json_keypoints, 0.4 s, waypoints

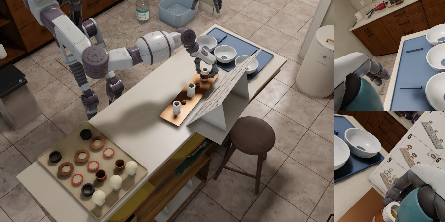R 687 355 67, -1 0 -100, 83 55 -1, 38, tips 21 29 153, 34 86 155, 8 88 154. L 382 612 194, 1 0 -100, -70 -71 0, 119, tips 22 14 152, 34 -130 153, 9 -130 155. Camera 1557 -551 1267, -50 38 -78, 60 80 0
{"right": {"points": [688.3, 354.5, 187.3, 663.1, 338.5, 67.5, 711.1, 370.5, 67.0], "thumb": [20.6, 28.5, 153.3], "index": [33.6, 85.9, 155.0], "middle": [8.4, 87.5, 154.2]}, "left": {"points": [381.5, 612.7, 314.5, 333.3, 562.9, 194.4, 431.1, 661.7, 194.6], "thumb": [21.9, 13.5, 151.6], "index": [33.9, -130.1, 153.4], "middle": [8.7, -129.8, 154.8]}}

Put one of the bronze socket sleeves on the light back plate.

{"right": {"points": [687.7, 354.0, 171.8, 666.3, 340.6, 52.0, 706.8, 367.4, 51.6], "thumb": [20.5, 32.6, 152.8], "index": [33.6, 83.4, 154.5], "middle": [8.4, 85.5, 153.7]}, "left": {"points": [382.0, 612.6, 314.0, 333.0, 563.7, 193.9, 431.5, 661.8, 194.1], "thumb": [21.8, 13.6, 151.5], "index": [33.7, -130.5, 154.1], "middle": [8.7, -129.9, 154.8]}}
